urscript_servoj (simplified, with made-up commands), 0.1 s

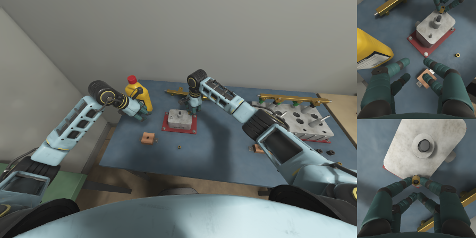R joints 56 16 -59 67 52 -94 16, 552 -107 95, 0 0 -100, 91 42 0, 9, tips 18 -13 130, 19 12 130, -19 7 130, -19 -4 131. L joints 30 42 -32 114 -120 83 -100, 490 145 176, 28 -38 -88, -81 -59 0, 26, tips 19 21 131, 19 -21 131, -19 -21 131, -19 21 131. Torso joints 919. Base. Head -3 56. Camera 126 -3 648, 56 -3 -83, -5 -100 0
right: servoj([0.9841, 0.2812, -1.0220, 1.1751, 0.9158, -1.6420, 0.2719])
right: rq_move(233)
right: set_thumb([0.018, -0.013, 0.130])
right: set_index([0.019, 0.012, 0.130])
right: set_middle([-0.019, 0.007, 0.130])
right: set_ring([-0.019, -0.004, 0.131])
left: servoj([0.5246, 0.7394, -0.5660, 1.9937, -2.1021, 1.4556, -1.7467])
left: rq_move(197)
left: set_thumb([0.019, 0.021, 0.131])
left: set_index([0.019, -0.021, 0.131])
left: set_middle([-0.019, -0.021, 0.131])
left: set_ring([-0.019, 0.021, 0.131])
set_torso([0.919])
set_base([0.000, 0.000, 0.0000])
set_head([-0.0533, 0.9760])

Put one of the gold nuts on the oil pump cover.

right: servoj([0.9595, 0.2834, -0.9934, 1.1988, 0.8902, -1.6587, 0.4606])
right: rq_move(255)
right: set_thumb([0.019, -0.005, 0.128])
right: set_index([0.019, -0.005, 0.122])
right: set_middle([-0.019, -0.008, 0.123])
right: set_ring([-0.019, 0.011, 0.122])
left: rq_move(196)
left: set_thumb([0.019, 0.021, 0.130])
set_base([0.000, 0.000, 0.0001])
